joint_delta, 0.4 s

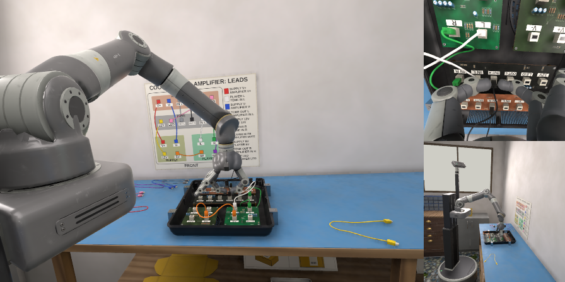R joints -27 64 -43 93 -108 -56 42, 645 -28 52, 0 1 -100, -37 93 1, 12, tips 0 -18 157, 30 124 158, 0 17 160, -30 120 161. Torso joints 886. Base. Camera -128 -424 437, 85 50 -19, 49 -87 -8

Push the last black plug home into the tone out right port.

R503499499490496486513503t500498500i500501500m500500500r500505496 B500500500
